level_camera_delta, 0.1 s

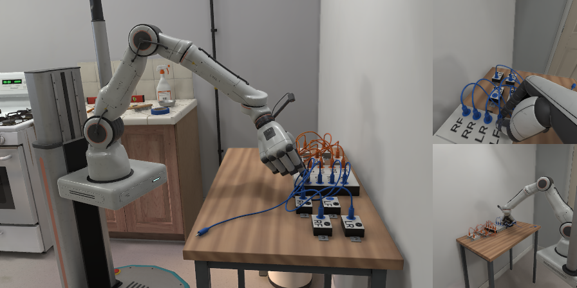R 251 422 1068, 55 83 -7, -17 3 -99, 0, tips 22 53 177, 23 79 179, 10 64 89, -14 61 80, -31 59 72. Base. Camera 1347, -2 28 96, 100 6 0

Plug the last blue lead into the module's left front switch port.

R500508501500500501500t503532487i506467485m500500501r500500500l501500500 B500500500
